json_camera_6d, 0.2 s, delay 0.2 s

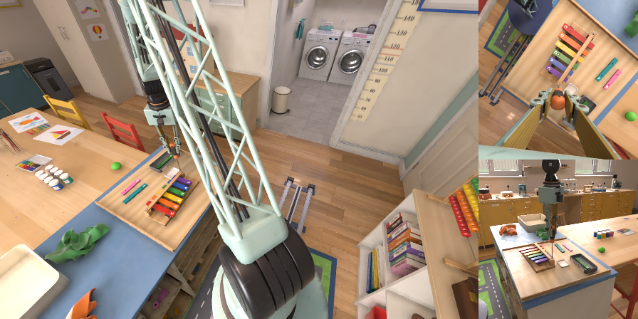R -339 -60 983, 0 72 69, -100 3 -3, 31. Camera 1648, 0 -72 -69
{"arm": {"position": [-0.339, -0.060, 0.983], "rotation": [0.038, 0.693, -0.720, -0.999, 0.026, -0.027], "gripper": 0.031}}

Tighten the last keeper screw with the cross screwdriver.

{"arm": {"position": [-0.338, -0.061, 0.983], "rotation": [0.628, 0.540, -0.560, -0.778, 0.435, -0.454], "gripper": 0.000}}
